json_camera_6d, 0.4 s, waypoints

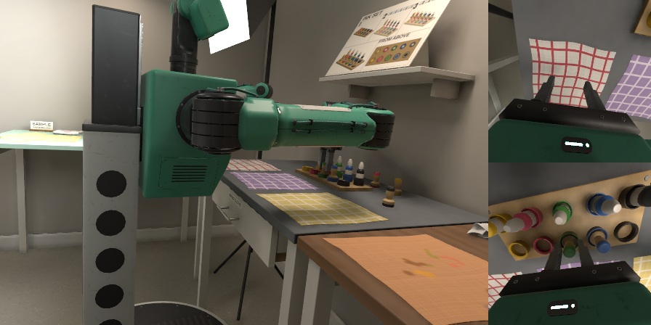R 306 18 1179, -9 98 17, 33 19 -92, 32. L 67 -107 1394, -8 98 16, 32 18 -93, 59. Base. Camera 1040, 8 -98 -17
{"right": {"position": [0.306, 0.018, 1.179], "rotation": [0.939, 0.029, 0.343, 0.332, 0.187, -0.924], "gripper": 0.032}, "left": {"position": [0.067, -0.107, 1.394], "rotation": [0.944, 0.027, 0.328, 0.319, 0.180, -0.931], "gripper": 0.059}, "base": [0.000, 0.000, 0.000]}

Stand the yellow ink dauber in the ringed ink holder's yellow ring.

{"right": {"position": [0.305, 0.010, 1.178], "rotation": [0.939, 0.029, 0.343, 0.332, 0.182, -0.926], "gripper": 0.040}, "left": {"position": [0.067, -0.106, 1.393], "rotation": [0.944, 0.025, 0.329, 0.319, 0.185, -0.930], "gripper": 0.059}, "base": [0.000, 0.000, 0.000]}
